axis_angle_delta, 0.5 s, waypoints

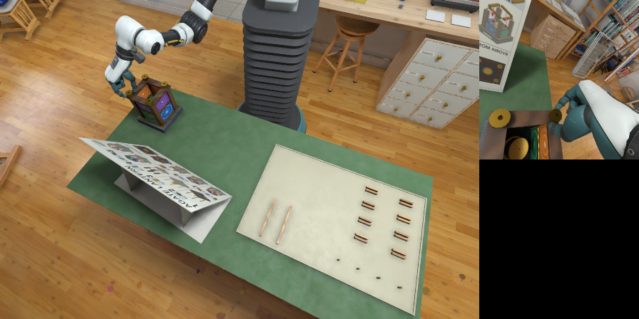R 569 -494 172, 2 -1 -100, 73 -69 2, 17, tips 14 23 125, 16 65 126, 7 45 70, -10 41 62, -21 40 56. Base. Camera 1091 93 823, -45 -14 -88, -23 97 -4

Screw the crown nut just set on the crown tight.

position: 0.0 0.0 0.0; gripper: 0.0; thumb: -1.0 1.4 -0.1; index: 1.1 -1.3 -0.2; middle: 0.0 0.0 -0.1; ring: 0.0 0.0 0.0; little: 0.0 0.0 0.0
base: 0.0 0.0 0.0
